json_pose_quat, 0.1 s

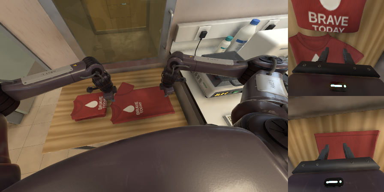R 449 -260 67, 13 -8 -99, -99 7 -13, 46. L 499 100 76, 13 -1 -99, 99 -8 13, 46. Base. Camera 122 -18 642, 50 -13 -86, -26 -97 0
{"right": {"position": [0.449, -0.260, 0.067], "rotation": [0.019, -0.676, 0.733, -0.074], "gripper": 0.046}, "left": {"position": [0.499, 0.100, 0.076], "rotation": [0.047, 0.733, 0.677, 0.045], "gripper": 0.046}, "base": [0.000, 0.000, 0.000]}

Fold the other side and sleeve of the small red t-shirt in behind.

{"right": {"position": [0.464, -0.262, 0.066], "rotation": [-0.006, -0.678, 0.733, -0.042]}, "left": {"position": [0.503, 0.100, 0.070], "rotation": [0.022, 0.734, 0.678, 0.019]}}
